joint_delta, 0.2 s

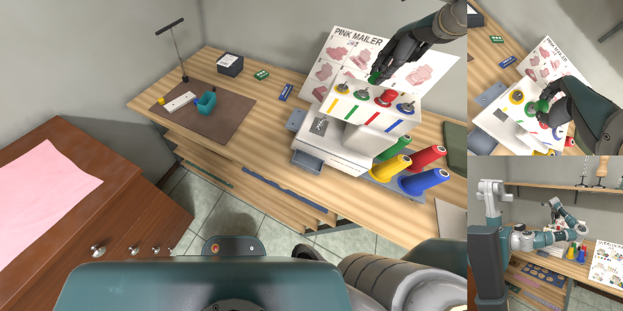R joints 97 77 -68 109 72 -93 47, 502 -376 310, 1 0 -100, 94 -35 1, 24, tips 16 25 125, 24 64 126, 7 64 126, -10 43 56, -22 42 51. Torso joints 638. Base. Head 0 59. Camera 120 -5 544, 52 0 -86, 0 -100 0

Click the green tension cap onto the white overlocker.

R495504499504500505502485t500509498i499496499m500495498r500500500l500500500 B500500500
